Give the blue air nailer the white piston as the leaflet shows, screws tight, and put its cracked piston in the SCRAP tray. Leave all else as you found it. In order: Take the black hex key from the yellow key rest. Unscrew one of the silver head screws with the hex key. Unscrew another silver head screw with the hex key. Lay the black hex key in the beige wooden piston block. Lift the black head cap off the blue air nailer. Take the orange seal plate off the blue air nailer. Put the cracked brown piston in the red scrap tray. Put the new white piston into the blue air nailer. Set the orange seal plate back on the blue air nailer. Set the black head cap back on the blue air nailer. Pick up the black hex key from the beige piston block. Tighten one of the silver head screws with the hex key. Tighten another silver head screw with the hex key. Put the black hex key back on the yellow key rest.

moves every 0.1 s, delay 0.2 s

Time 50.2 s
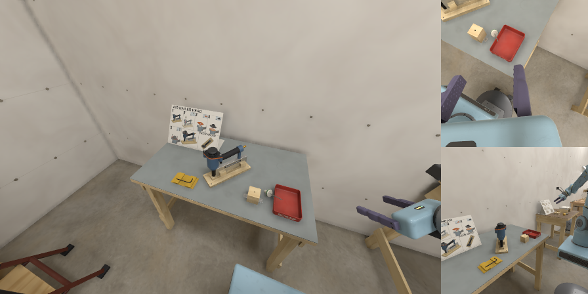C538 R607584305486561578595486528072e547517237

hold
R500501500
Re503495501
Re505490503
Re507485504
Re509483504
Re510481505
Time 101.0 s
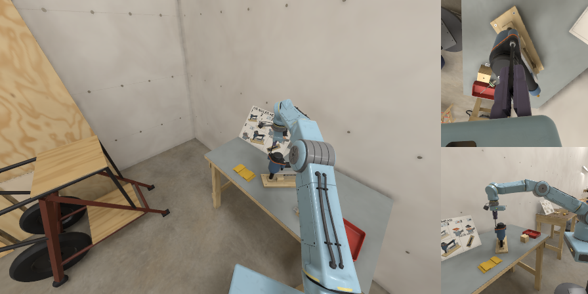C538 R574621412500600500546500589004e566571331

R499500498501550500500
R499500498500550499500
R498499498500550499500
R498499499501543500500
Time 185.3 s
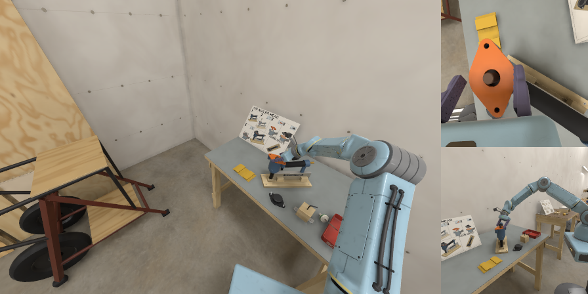C538 R586639411455572554576499565072e599561314

hold
R499500500499500501460
R499500500499500501460
R499500500500500500460
hold
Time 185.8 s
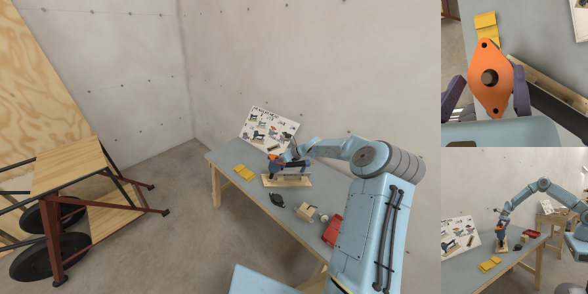C538 R586640410455572553577500564072e599562314

R499500500500500500460
R499500500500500500490
R499500500500500500490
R499500500500500500490
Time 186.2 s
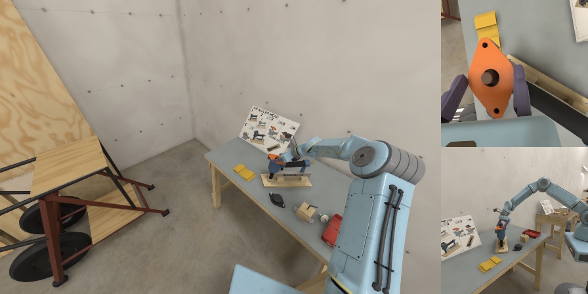C538 R586640410455572553577500564067e599562314

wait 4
R499497500
R499492500
R500484500
R501479498
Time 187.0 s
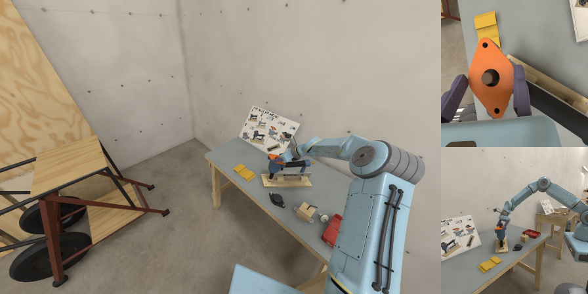C538 R586639410455572553577500564067e598561314

R499477488500501500500
R498479477500502500500
R498485463500504500500
R498494455500505500500
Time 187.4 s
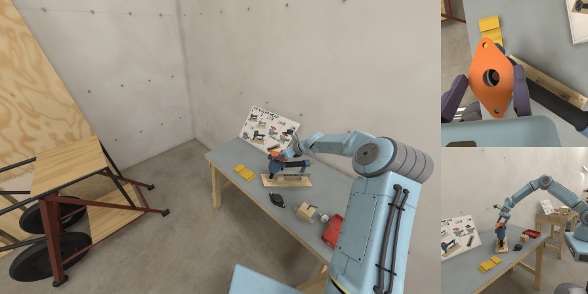C538 R585630407456572554577500563067e596553307

R499512456500505500500
R501529463499505500500e524500480
R503542472499505501500e535515488
R505546478500505501500
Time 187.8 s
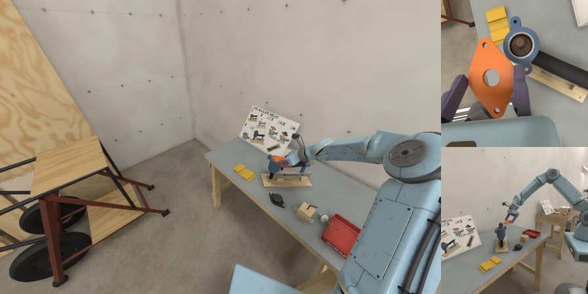C538 R585630391460572557581499558067e598545297

R505549483500505500500
R505550485500505500500
R505549486500504500500
R505547487500504500500
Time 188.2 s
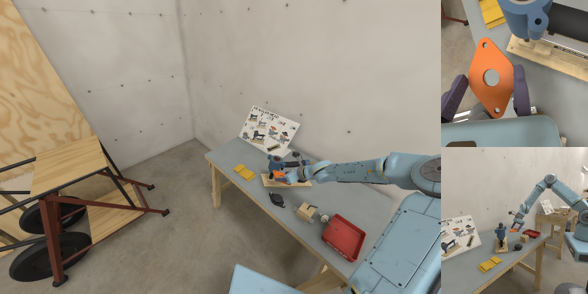C538 R587649381464572560586500552067e616556293

R504541490500503500500
R503535493500503500500
R501530496
R500525498
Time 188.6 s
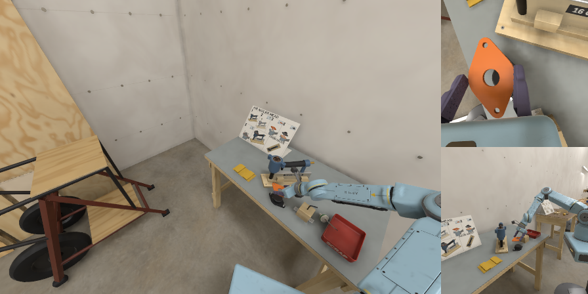C538 R589670376468572561589500546067e636581289

R500517500
R500511500
R500507500
R500505500
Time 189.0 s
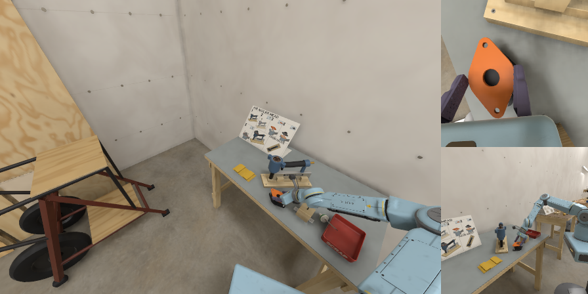C538 R589680375469572562589500545067e641595288

R500503500
hold
hold
R500501500501500500510
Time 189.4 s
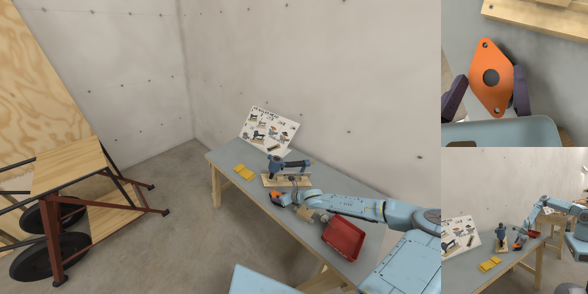C538 R589682375469572562589500545067e642597289

R500500500
hold
hold
hold
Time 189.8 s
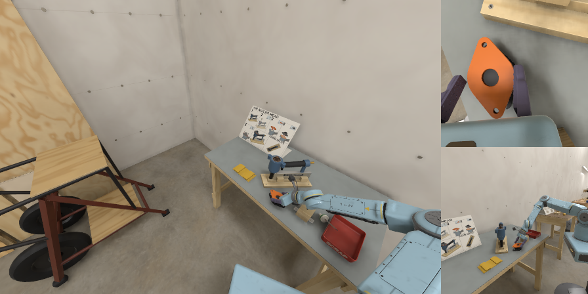C538 R589683375469572562589500545072e642598288

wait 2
R501493500
R502484501500500500460
R500473504501500501460
R498466506502499501460
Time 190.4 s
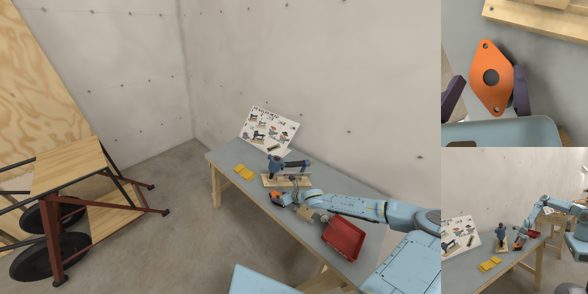C538 R590679375469572562589500545072e642594288

R498459509503498502466
R498454511503499502500
R498452512504499502500
R497451513505498502500
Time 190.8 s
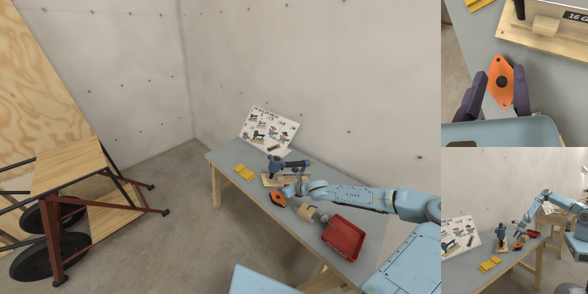C538 R589665378466569564589500546032e638582287

R497453517505498503500
R495455522505498503500
R494462529505499503500
R493470536505499502500
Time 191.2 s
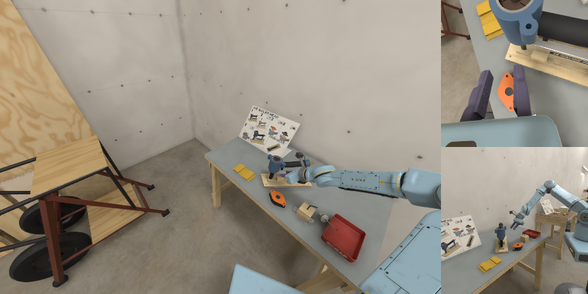C538 R588643384462563568588500548031e627564287

R492481539504498502500
R492490537504498502500
R494496530
R496498522502500501500
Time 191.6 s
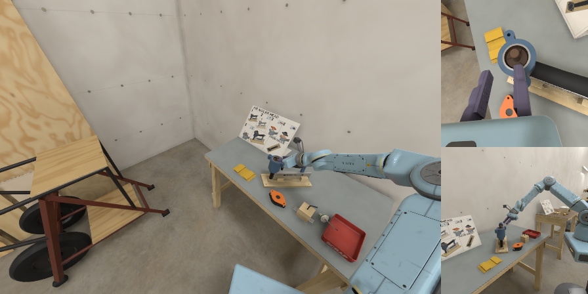C538 R584632399458557571586500551031e616557294

R497498511
R501500503
hold
hold
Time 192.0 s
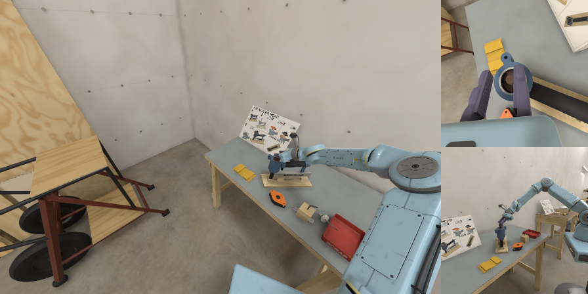C538 R582631407457555572586500551031e613560301

R499507499500500500493
R498513498
R498515499
R498511499
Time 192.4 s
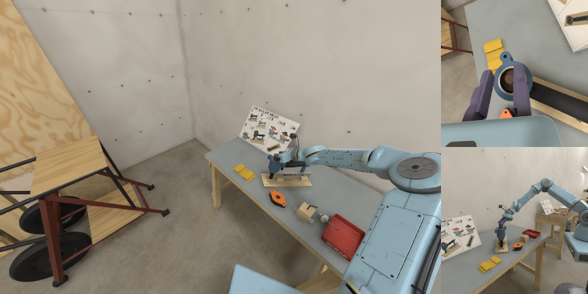C538 R582633407457555572586500551024e613561302

R498511499
R498510499
hold
hold
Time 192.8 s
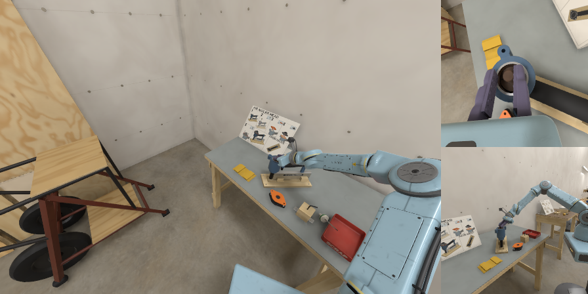C538 R581638407457555572586500551024e617566302

R500500500
R500500500500500500477
R500500500
hold
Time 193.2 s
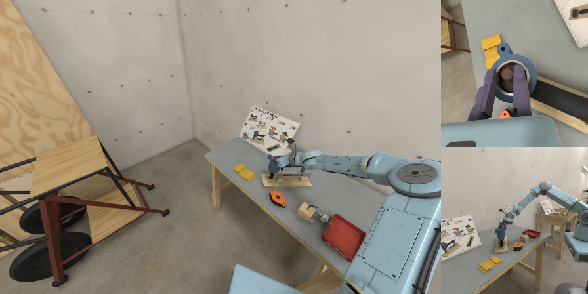C538 R581639406457555572586500551023e618567302

hold
hold
hold
hold
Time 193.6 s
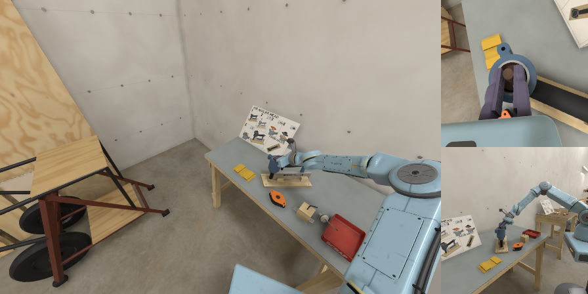C538 R581639406457555572586500551014e618567302

hold
R500494500
R500487500
R500483500
R500482500
R500475500
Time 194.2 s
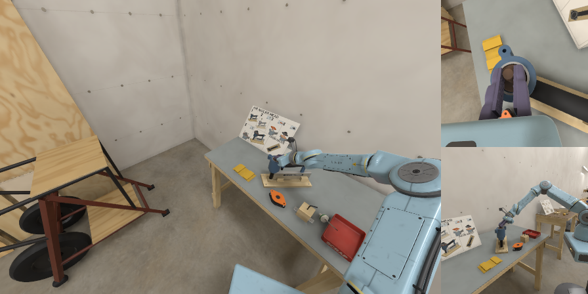C538 R581636406457555572586500551014e616565302

R500468500
R500464500
R501463500e481476491
R503463497501500498500
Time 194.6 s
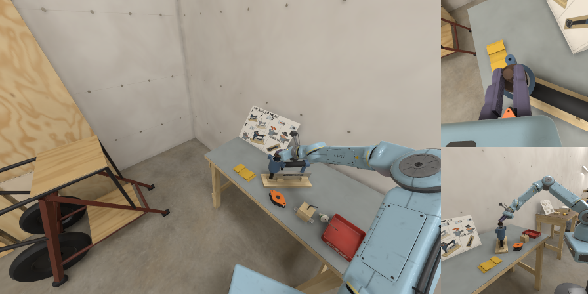C538 R581626406457555572586500551014e609556300

R506468490501498494500
R512487476501495486500
R520508463502492478500
R525521457502490474500
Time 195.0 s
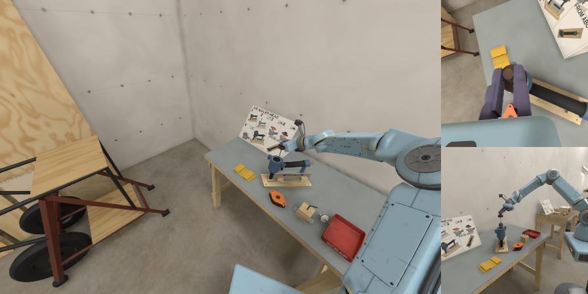C538 R582610404458556572585496552014e601545295

R524527456501489474500
R523529457500489474500
R524529457499489474500
R524529456498487475500
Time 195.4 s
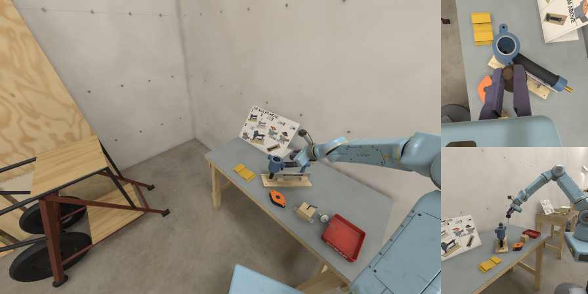C538 R592617387471567569570466563014e603539283

R524529456497487475500
R524529457496487476500
R523529456494486476500
R523528456493485477500
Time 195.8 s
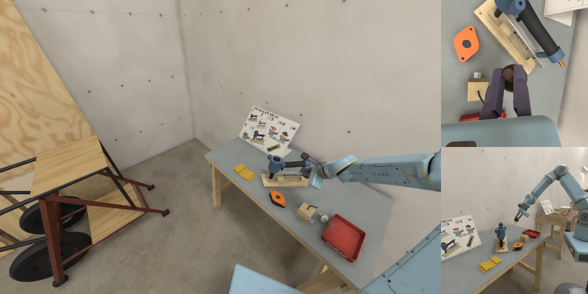C538 R603630368487576564540445573014e606537275

R523528456492485478500
R524528456491485479500
R524528456490485478500
R524528456490485478500
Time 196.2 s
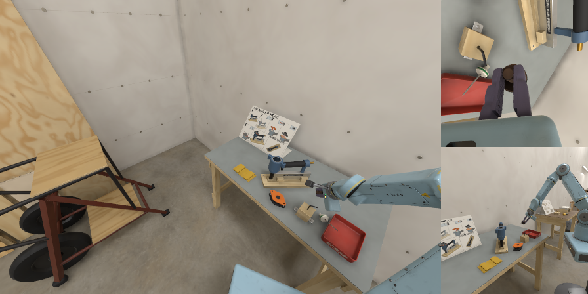C538 R613643349502584555503445583014e606536271

R523528456490485479500
R524529456489484479500
R524530457489484479500
R522529461489485480500
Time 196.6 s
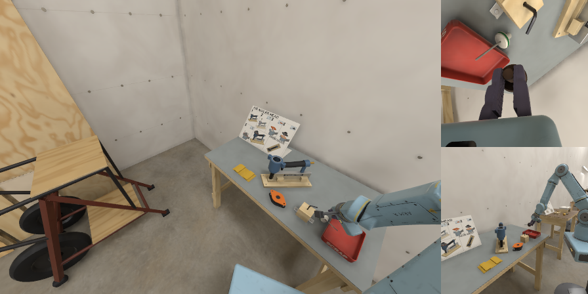C538 R623655330518587545467462587014e606537273

R519528466489487483500
R514525476491490486500
R509520485493493490500
R504512493495497495500
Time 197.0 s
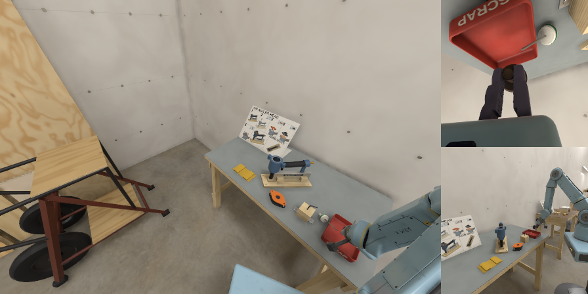C538 R633667314534587537441489580014e610543281

R501504498
hold
hold
R503508501
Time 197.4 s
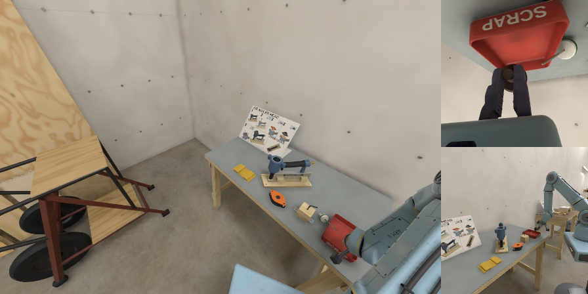C538 R635673309539586533435500576014e612548287

R506517502
R507522502501500500500
R504522502
R502520501
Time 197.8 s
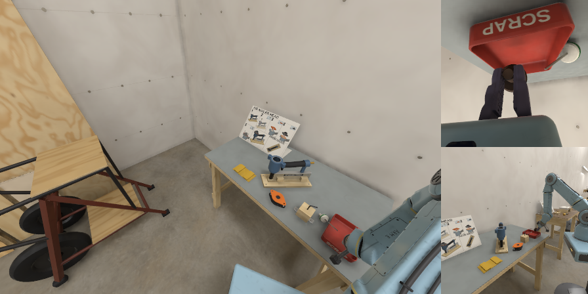C538 R636677310539586533435500576014e615551288

R501516500
R500510499
R500507499
hold
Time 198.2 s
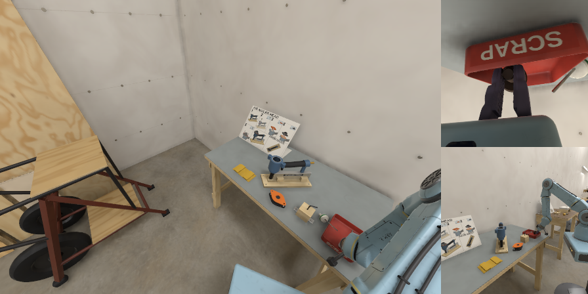C538 R637686310539586534435500576014e621561292

R500501500
hold
hold
R500500500500500500510
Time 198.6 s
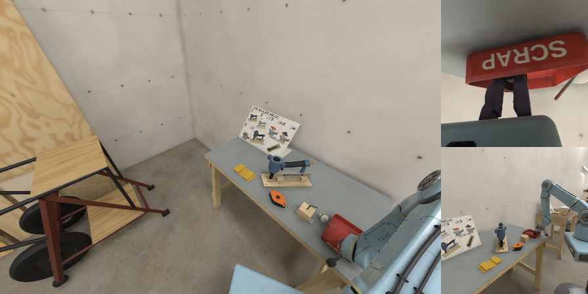C538 R638687310539586534435500576014e622562292

R500500500500500500506
hold
hold
hold
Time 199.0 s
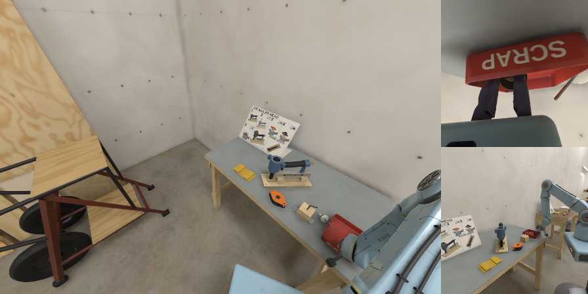C538 R638687310539586534435500576020e622562292

hold
R499492501
R498483502500501500500
R498474503500504502500
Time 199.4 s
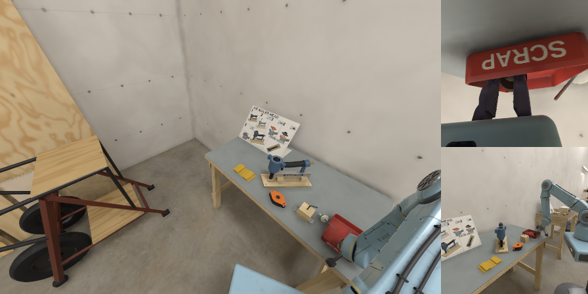C538 R637686310539586534436500576020e621561292

R500471503501509504503
R501475506502520509500
R500484509502530514500
R500490511502535515500
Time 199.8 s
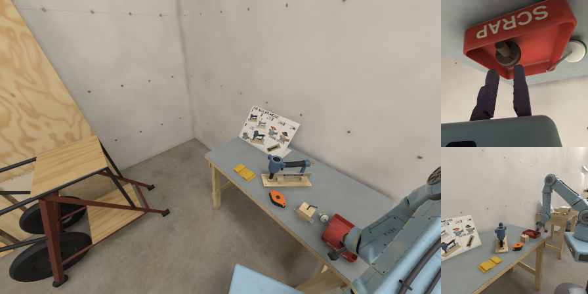C538 R637676311539587530444496583023e615552289

R501492512502537515500
R500494513501537513500
R500497513500536511500
R500498514500535509500e461510541
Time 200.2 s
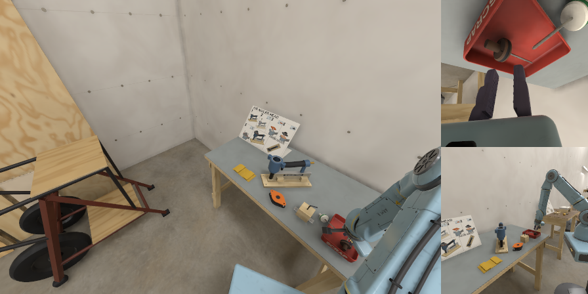C538 R637671316530594515496485599023e605545291

R501498514499535508500e462515540
R500499513497535507500e462521541
R500499514496538506500e463527541
R500501515496540504500
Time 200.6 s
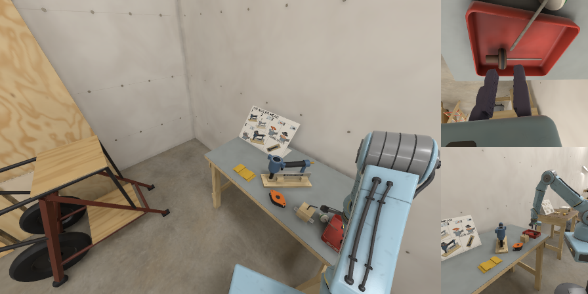C538 R637670322521598501548489587023e589549308

R501503514495540503500
R500506513494538502500
R500508511493536500500
R500508509494531500500
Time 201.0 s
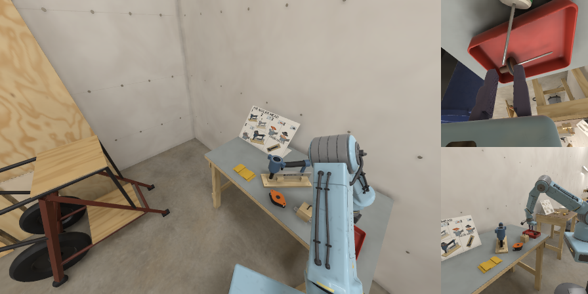C538 R637671328510598485589498546023e575562324

R499507506496523500500
R500504503498514500500
R500501502499505500500
hold
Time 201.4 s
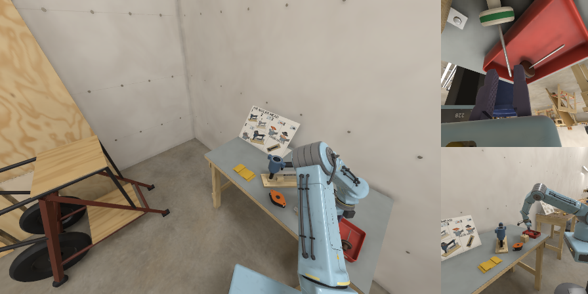C538 R636674332501597475600500506023e571576333

R500501500500500500500
hold
R499503497500500500492
R496507492
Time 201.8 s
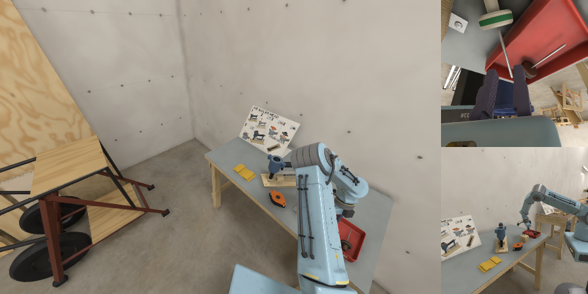C538 R637674332501597474600500503023e571577333

R495511490
R496512493
R497511496
R498510498
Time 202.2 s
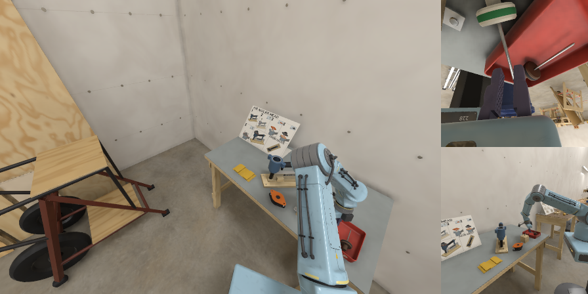C538 R635677329501597474600500504015e571578334

R498507499
hold
R500501500
R500500500500500500485
